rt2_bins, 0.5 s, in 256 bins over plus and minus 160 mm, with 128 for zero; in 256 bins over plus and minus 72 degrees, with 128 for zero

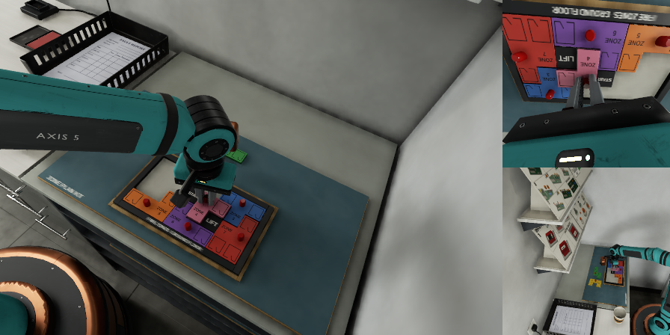R 584 -226 48, 0 0 -100, -51 86 0, 12. Camera 375 -462 614, 49 32 -81, 66 -74 11

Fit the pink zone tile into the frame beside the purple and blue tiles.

0 128 128 122 128 128 129 255
